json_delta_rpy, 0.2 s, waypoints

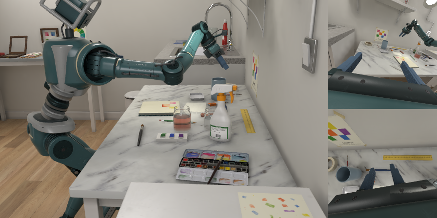R 609 -413 228, 48 -30 -82, -52 -85 0, 42. L 438 326 206, 55 -83 -7, -84 -55 1, 110. Base. Camera -522 -1449 507, 56 77 -31, 80 -60 -3

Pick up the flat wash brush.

{"right": {"position": {"x": 1.2, "y": 0.4, "z": -10.1}, "rotation": {"roll": 2.6, "pitch": 3.0, "yaw": -5.6}, "grip": 0.34}, "left": {"position": {"x": 0.1, "y": 0.0, "z": -0.1}}, "base": {"forward": -0.1, "left": 0.0, "turn_left": 0.0}}
